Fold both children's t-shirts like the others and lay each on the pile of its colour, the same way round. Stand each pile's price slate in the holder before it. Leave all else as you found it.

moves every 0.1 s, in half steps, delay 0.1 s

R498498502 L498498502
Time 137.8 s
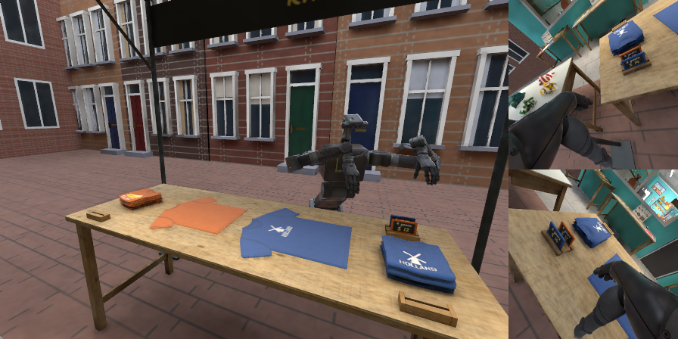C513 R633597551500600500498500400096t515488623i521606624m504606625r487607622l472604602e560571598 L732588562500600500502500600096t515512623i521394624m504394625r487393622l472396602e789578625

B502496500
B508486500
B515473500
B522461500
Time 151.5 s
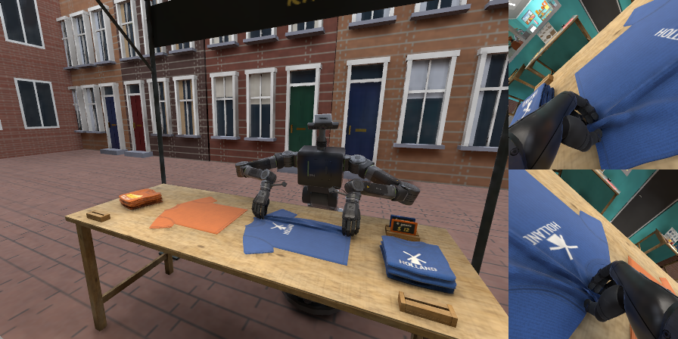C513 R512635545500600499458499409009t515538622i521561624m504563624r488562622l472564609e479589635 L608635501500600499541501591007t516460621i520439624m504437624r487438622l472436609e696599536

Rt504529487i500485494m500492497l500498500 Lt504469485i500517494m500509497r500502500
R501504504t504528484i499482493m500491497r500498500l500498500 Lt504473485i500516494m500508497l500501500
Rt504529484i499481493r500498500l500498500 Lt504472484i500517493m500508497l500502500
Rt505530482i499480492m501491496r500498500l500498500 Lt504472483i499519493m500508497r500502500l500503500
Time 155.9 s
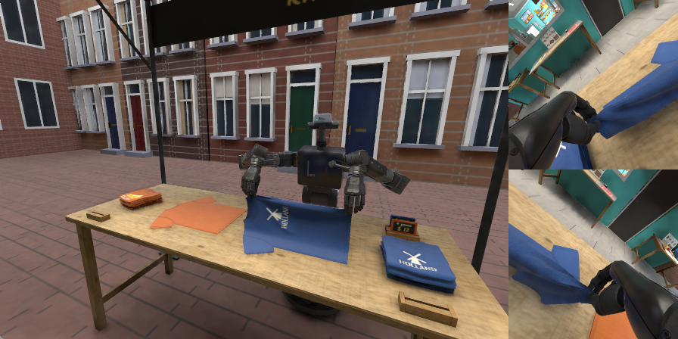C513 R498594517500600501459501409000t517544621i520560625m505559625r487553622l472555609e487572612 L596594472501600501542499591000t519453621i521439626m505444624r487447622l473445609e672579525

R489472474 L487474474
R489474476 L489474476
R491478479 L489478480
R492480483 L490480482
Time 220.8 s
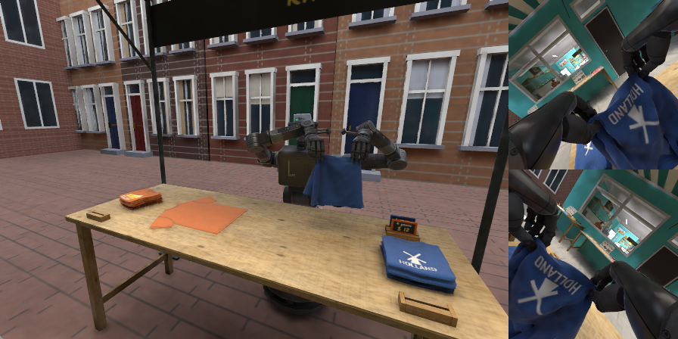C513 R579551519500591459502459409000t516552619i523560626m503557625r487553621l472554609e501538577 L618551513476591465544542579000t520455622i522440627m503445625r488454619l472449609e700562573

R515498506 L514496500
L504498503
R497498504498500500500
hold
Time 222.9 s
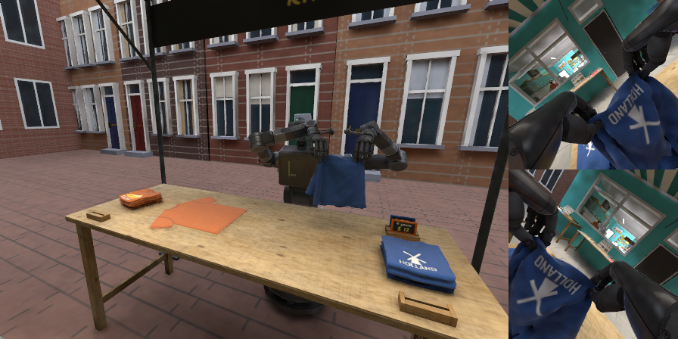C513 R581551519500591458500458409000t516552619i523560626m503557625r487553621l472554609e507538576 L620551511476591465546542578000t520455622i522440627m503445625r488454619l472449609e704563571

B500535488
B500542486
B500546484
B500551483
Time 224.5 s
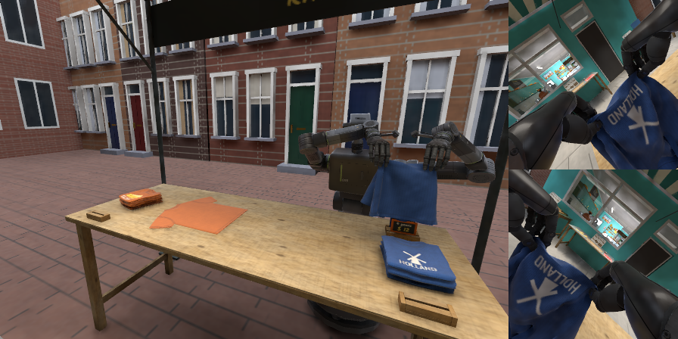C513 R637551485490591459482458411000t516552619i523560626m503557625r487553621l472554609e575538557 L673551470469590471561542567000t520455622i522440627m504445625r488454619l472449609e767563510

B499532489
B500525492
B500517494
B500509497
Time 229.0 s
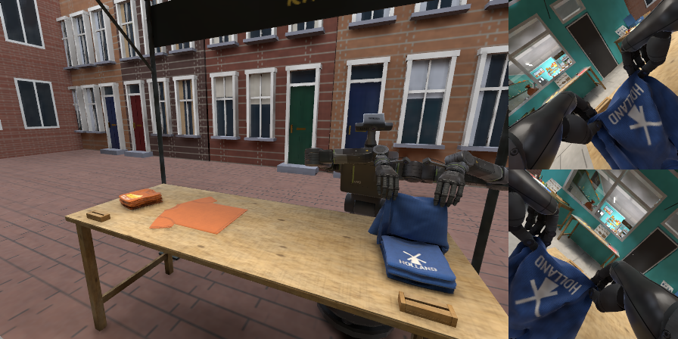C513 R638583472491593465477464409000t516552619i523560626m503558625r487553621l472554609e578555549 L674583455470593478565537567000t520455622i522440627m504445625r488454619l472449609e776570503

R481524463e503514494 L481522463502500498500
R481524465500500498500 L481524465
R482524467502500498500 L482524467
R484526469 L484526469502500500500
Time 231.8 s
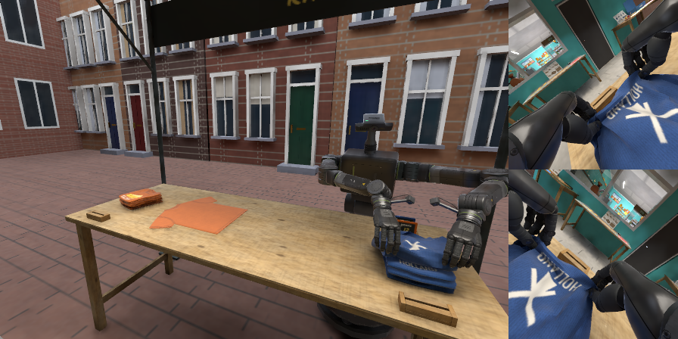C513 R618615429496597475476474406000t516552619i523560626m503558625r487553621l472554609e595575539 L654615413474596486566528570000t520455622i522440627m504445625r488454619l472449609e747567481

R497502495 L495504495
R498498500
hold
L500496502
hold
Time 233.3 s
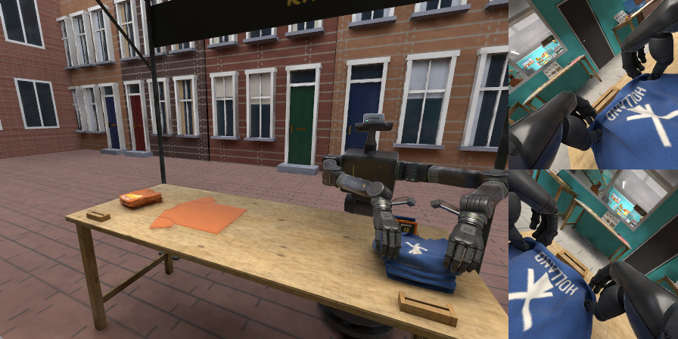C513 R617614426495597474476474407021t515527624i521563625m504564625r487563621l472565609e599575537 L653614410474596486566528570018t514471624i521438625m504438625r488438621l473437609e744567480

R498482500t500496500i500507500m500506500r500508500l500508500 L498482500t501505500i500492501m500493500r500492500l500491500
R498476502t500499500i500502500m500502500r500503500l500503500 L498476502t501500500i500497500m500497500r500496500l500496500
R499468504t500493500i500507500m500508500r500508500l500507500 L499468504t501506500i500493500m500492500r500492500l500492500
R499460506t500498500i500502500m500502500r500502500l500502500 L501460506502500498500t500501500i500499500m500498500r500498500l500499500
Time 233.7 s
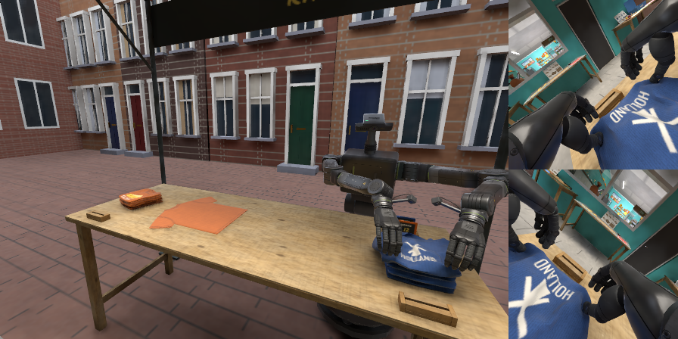C513 R617610426496597474476474407029t515525624i521569625m504569625r487570621l473571609e600573537 L652610409474596486566528570028t515475624i521432625m504432625r488431621l473429609e744566480

R500450512503498496500t500494500i500507500m500507500r500506500l500507500 L505448509504498499500t500506500i500494500m500494500r500494500l500494500
R499442520505498495500t500498500i500502500m500502500r500501500l500502500 L506440513508494499500t500502500i500498500m500499500r500498500l500498500
R499438524505498493500t500493500i500507500m500507500r500507500l500507500 L510438518508494497500t500507500i500493500m500493500r500493500l500493500e501474504
R500442526505500493500t500498500i500501500m500501500r500502500l500501500e489466509 L513444520510494497500t500502500i500498500m500498500r500499500l500499500e503472506
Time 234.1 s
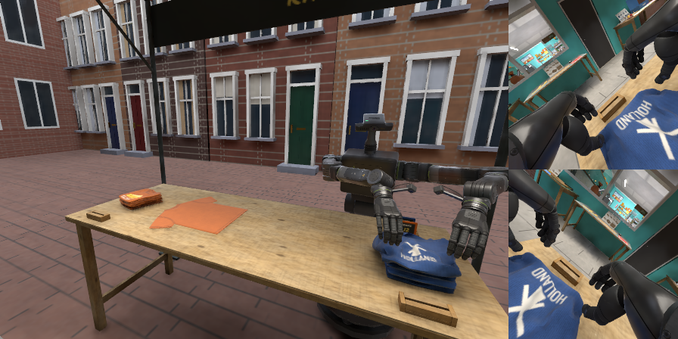C513 R617598429500597477476478406042t515518624i521576625m504576625r487576622l472578609e598568538 L654598412476597491564523573041t515481624i521425626m504425625r488424622l472422610e745562481

R500450530505500495500t500493500i500506500m500506500r500507500l500506500e485462508 L515450522508494497500t500507500i500494500m500494500r500494500l500494500
R499456534505500497500t500494500i500506500m500506500r500506500l500506500e481460509 L517454525506494497500t500507500i500493500m500493500r500493500l500493500
R501460536506500499500e480468515 L518458529503496494500
R502460541506502499500e482472512 L520460531503496494500
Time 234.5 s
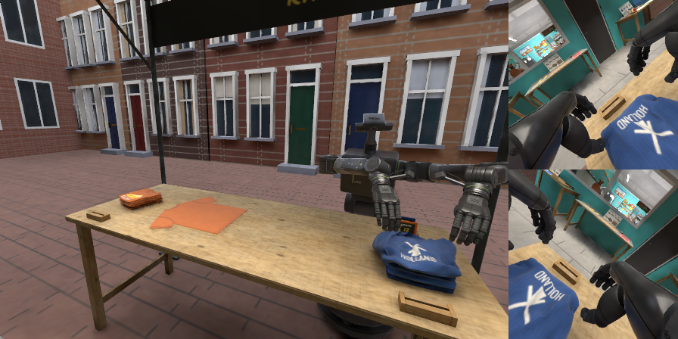C513 R617590435501598481475482405054t514512624i521582625m504582625r487582622l472585609e593560541 L658590417479597494562518576055t515488624i521418626m504418625r488418622l472415610e747557483

R504462543506502501500e480476515 L522462533503496494500m500499500
R506462547504502501500 L523460536503496494500
R505464551506502499500 L525464540503496494500
R505464553506502499500e477466521 L526466544503496494500
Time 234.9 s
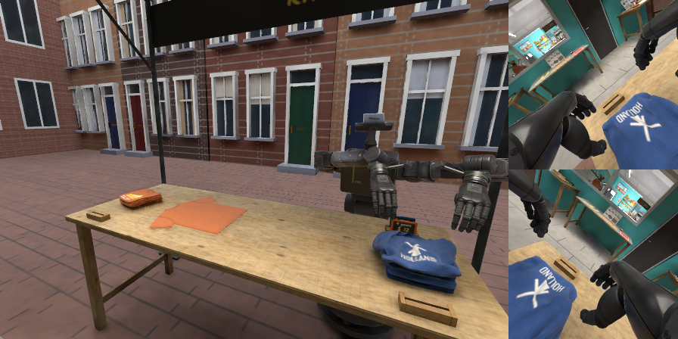C513 R618582445501599484473485405055t514512624i521582625m504582625r487583621l472585609e587555544 L663583424482598495560515579056t515488624i521418626m504418625r488417622l472415610e751555485

R506468555506502499500e478456525 L528468546503496494500
R508472560506502501500e476462527 L532470549501496494500
R507476564506500501500e475474523 L533474553501498494500
R507480566506500499500e470482524 L535480555503496492500
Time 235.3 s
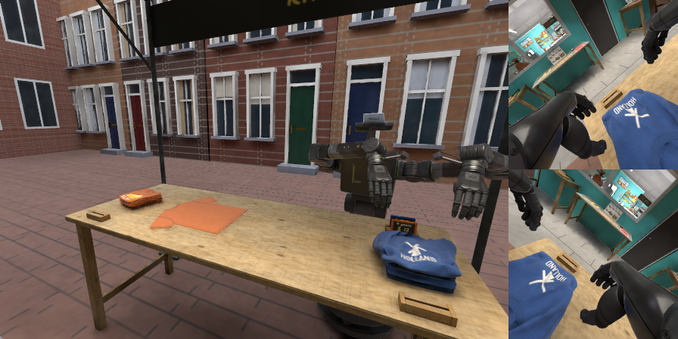C513 R620578457500599488473488405055t514512624i521582625m504582625r487583621l472585609e581548550 L670577434486599495558512580056t515488624i521418626m504418625r488417622l472415610e758554489

R508482570506502499500e472482528 L536480558505496493500
R509486568506502501500e476482525 L534484557503496494500
R506492545 L523490538
R501494518 L508494515
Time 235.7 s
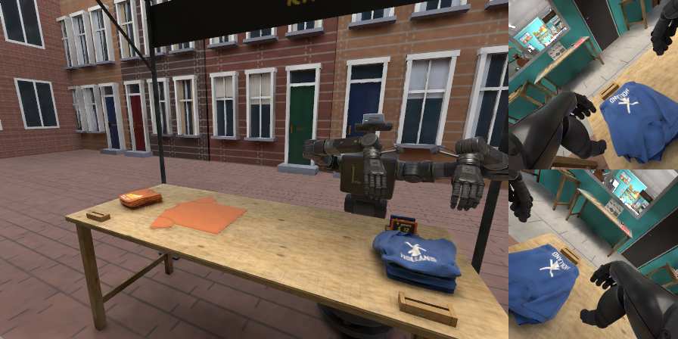C513 R621575468500600490472491405055t514512624i521582625m504582625r487583621l472585609e576544555 L676575443489599496557509582056t515488624i521418626m504418625r488417622l472415610e763556493

hold
hold
hold
R501496504 B500499500
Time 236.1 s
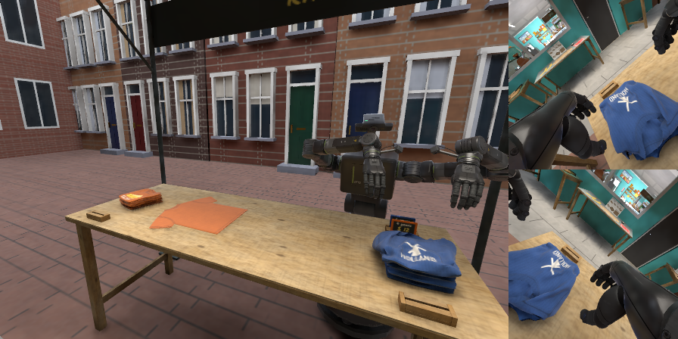C513 R621576467500600491472491405055t514512624i521582625m504582625r487583621l472585609e576544555 L676575442490599497557508582056t515488624i521418626m504418625r488417622l472415610e763556493

B500495500
B500490501
B499484502
B499478502
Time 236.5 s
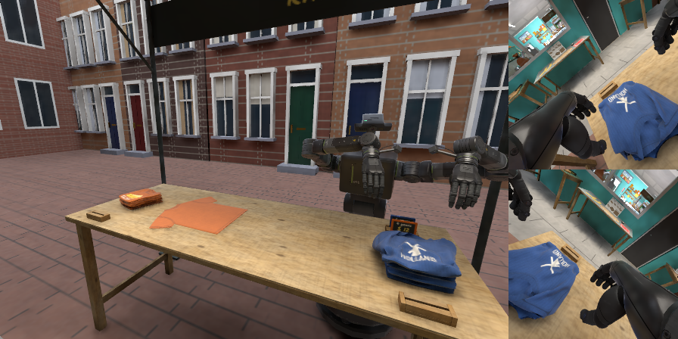C513 R618576470500600491472491404055t514512624i521582625m504582625r487583621l472585609e573544557 L673575445489599497556508582056t515488624i521418626m504418625r488417622l472415610e760556495

B499473502
B499468503
B499463504
B499458504
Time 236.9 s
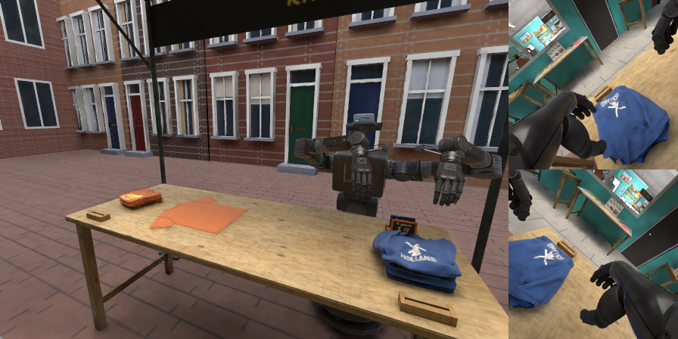C513 R609575477500600491473491404055t514512624i521582625m504582625r487583621l472585609e562544564 L664575452490599497556508583056t515488624i521418626m504418625r488417622l472415610e750556503

B498453504
B498449504
B498445505
B498442506
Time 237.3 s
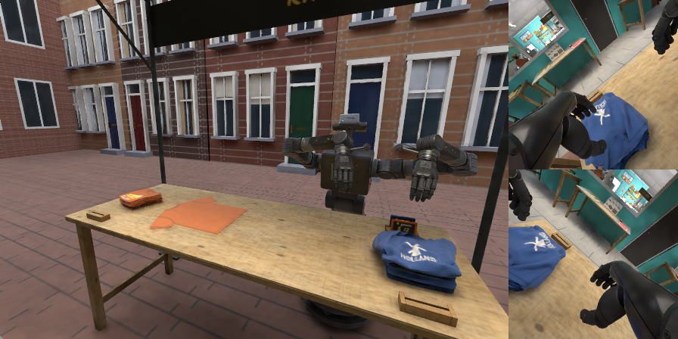C513 R593575488501600491474491404055t514512624i521582625m504582625r487583621l472585609e546544574 L648575464490599497555508583056t515488624i521418626m504418625r488417622l472415610e734556517

B498438506
B498434506
B498432506
B498430506
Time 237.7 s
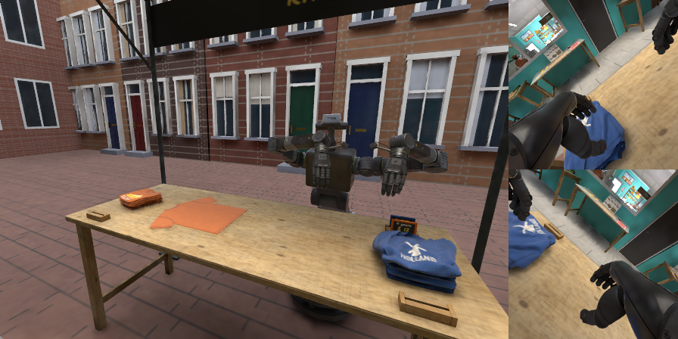C513 R570575504501600491476491403055t514512624i521582625m504582625r487583621l472585609e524544588 L625575481490599497553508584056t515488624i521418626m504418625r488417622l472415610e713556533

B498428507
B498425507
B498423507
B498423507
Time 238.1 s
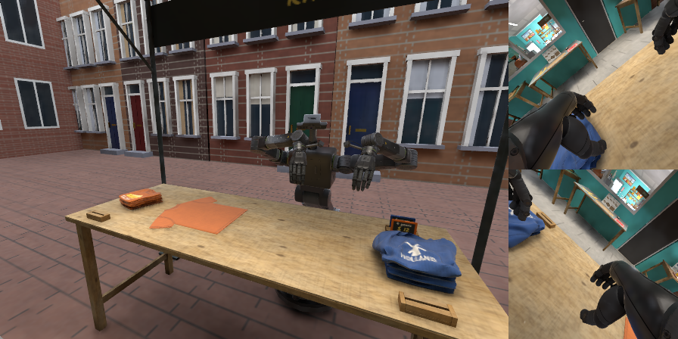C513 R546575520501600491478491403055t514512624i521582625m504582625r487583621l472585609e498544602 L602575498490599496551508585056t515488624i521418626m504418625r488417622l472415610e689556552

B498423507
B498424507
B498424507
B498424507
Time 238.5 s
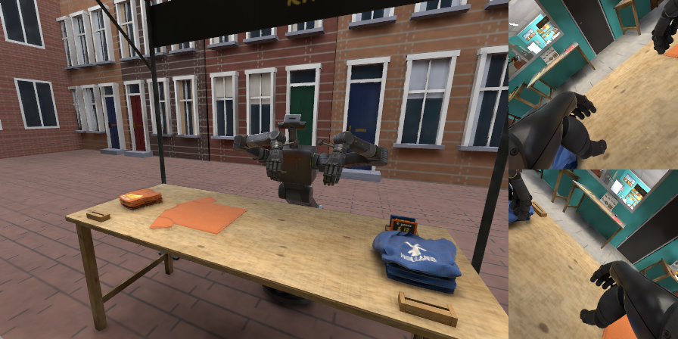C513 R524575534501600491480491402055t514512624i521582625m504582625r487583621l472585609e472544617 L581575513490599496550508586056t515488624i521418626m504418625r488417622l472415610e663556571

B497426507
B497426507
B498429507
B498430506
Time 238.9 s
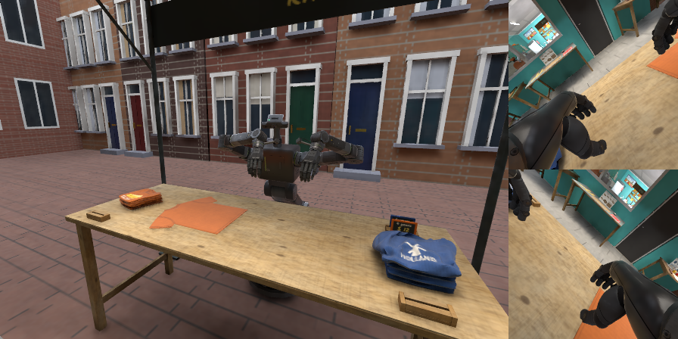C513 R497575550501600491482491402055t514512624i521582625m504582625r487583621l472585609e446544631 L554575531490599496548509587056t515488624i521418626m504418625r488417622l472415610e638556588

B498434506
B498438506
B499442506
B498444505
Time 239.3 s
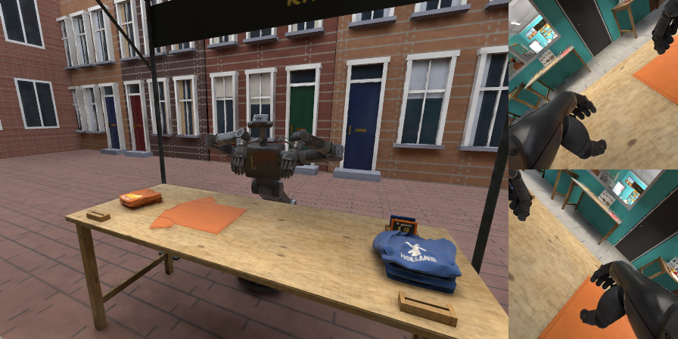C513 R479575561501600491483491402055t514512624i521582625m504582625r487583621l472585609e424544642 L536575542490599496546508588056t515488624i521418626m504418625r488417622l472415610e617556603

B498448505
B498453504
B499457504
B499463503
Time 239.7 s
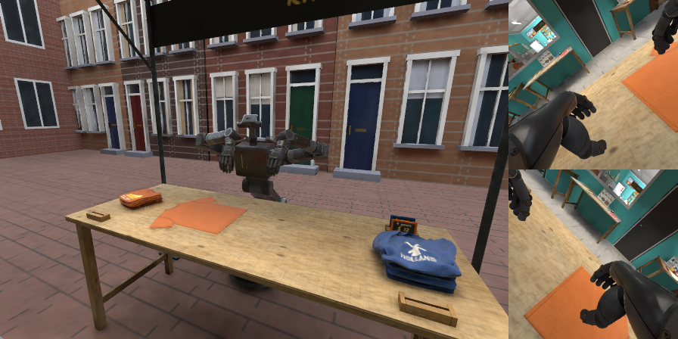C513 R462575570502600491485491402055t514512624i521582625m504582625r487583621l472585609e406544650 L520575552490599495545509589056t515488624i521418626m504418625r488417622l472415610e600556614

B499467503
B499472502
B499478502
B499483502
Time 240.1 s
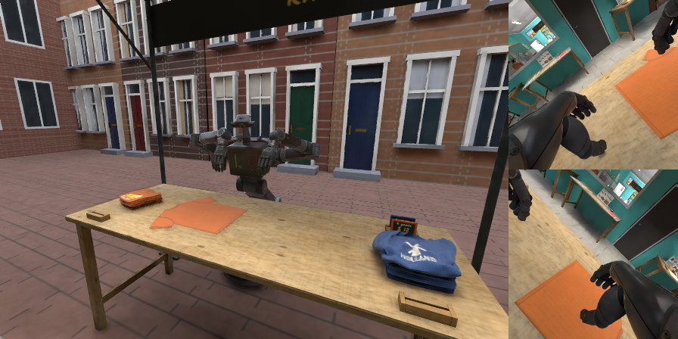C513 R452575576502600491485491401055t514512624i521582625m504582625r487583621l472585609e396544655 L509575558490599495545508589056t515488624i521418626m504418625r488417622l472415610e590556620

B500489501
B500494501
hold
hold
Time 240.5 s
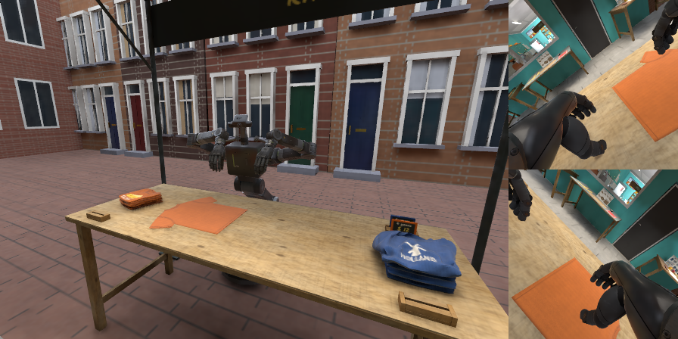C513 R450576576502600491486491401055t514512624i521582625m504582625r487583621l472585609e393544656 L508575559490599496544508589056t515488624i521418626m504418625r488417622l472415610e587556622

hold
hold
hold
hold
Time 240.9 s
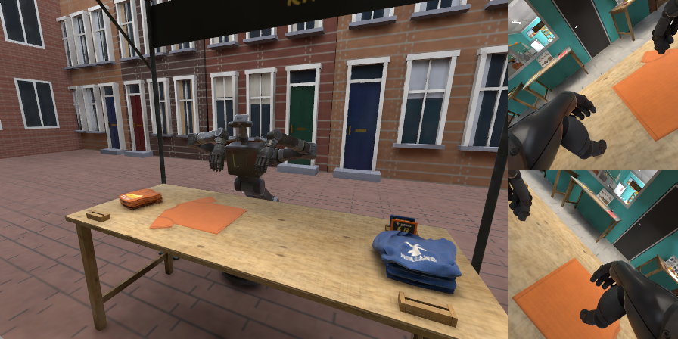C513 R450575577502600491486491401055t514512624i521582625m504582625r487583621l472585609e393544657 L508575559490599496544508589056t515488624i521418626m504418625r488417622l472415610e587556622

hold
R497498506t501501500i500499500m500499500r500499500l500499500 L497498504t500499500i500501500m500501500r500501500l500499500
R490506517 L491502507500504500500l500501500
R479514531500502500500t500502500i500497500m500497500r500498500l500498500 L482506512500510498500t500498500i500503500m500503500r500503500l500502500
R472522544t500506500m500499500l500498500 L476512515498514498500t501494500m500502500l500503500
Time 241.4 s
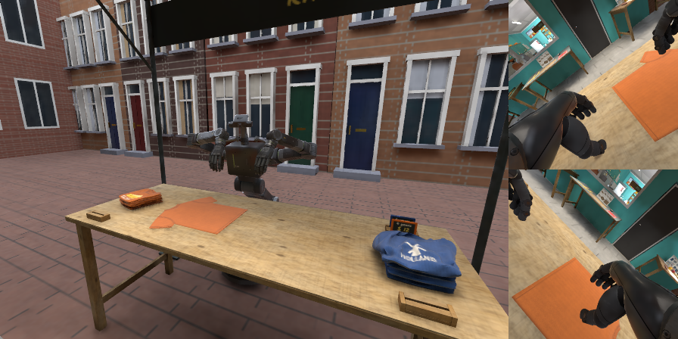C513 R449577579501600491485491401053t515513624i521581625m504581625r487582622l472584609e390545658 L507576560490599496547508588054t515488624i521419626m504419625r488418622l472416610e587556621

R468526552502502500500t500502500m500498500r500498500l500499500 L471514516498516498500t500498500m500502500l500501500
R464530558t500506500i500497500m500498500r500497500l500497500 L469516518498516498500t500494500i500503500m500502500r500503500l500503500
R461530561502502502500t501515497i499491499m500494499r500495500l500496500 L465518519498518498500t501485498i499509499m500505499r500504500l500505500
R459532565502502502500t500502500i500496500m500496500e450508537 L463518519498520498500t500498500i500504500m500504500l500503500
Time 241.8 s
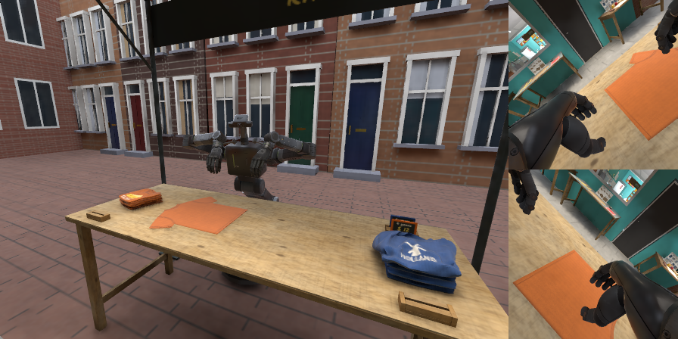C513 R442582589501600491484492402046t515518624i521578625m504579625r487579622l472581609e380547664 L501579563492600496556508583046t515483624i521422626m504421625r488421622l472419610e585556620

R458534569504502501500t501509498i500494499m500496499r500496500l500496500e450506541 L463520521501522496500t501491498i500506499m500504499r500504500l500505500
R458534569504502501500t499495501i500500501m500499500l500499500 L463520521501522496500t499504501i500500501m500501501r500502500l500501500
R458536569504504501500t500502500i500499500r500496500l500496500 L463520521498522498500t500498500i500502500m500501500r500504500l500505500
R458536567t501512498i500493499m500496500 L463520519498520498500t501488498i500507499m500504500
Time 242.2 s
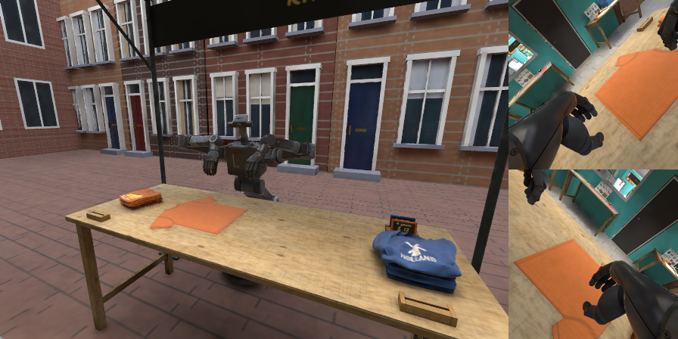C513 R433591604500600493482493402035t515523624i521573625m504575625r487574622l472577609e369550673 L493585567494600497569507572036t515477624i521428626m504425625r488426622l472423610e583556617

R459534563502502500500t500501501i500497500m500496501r500496500l500496500 L465518519498518498500t500499501i500503500r500504500
R464530558502502502500m500496501l500497500 L467518518498518498500t500501500i500501500m500501500l500502500
R466528554t500501500i500499500m500499500r500497500l500497500 L471514516498516498500t500497500i500504500m500502500r500503500l500503500e483492490
R471524546502502500500t501512497i500493499m500497499 L476512515500514498500t499502500i500499500m500500501
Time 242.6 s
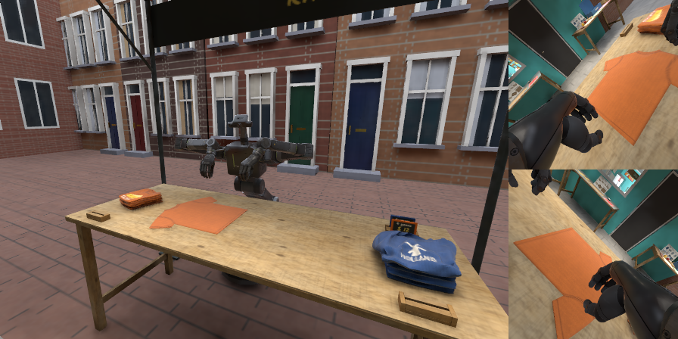C513 R426597614499600494481494402029t515526624i521569625m504571626r487570622l472573609e361554682 L487588570495600497577506563029t516474624i521431625m504428625r488429622l472427610e580556615

R476518539t500499500i500499500m500498500 L478510513500512498500t500495499i500503499m500501500
R486510524 L487506508t499504501i500498500m500503500
Lm500503500
hold
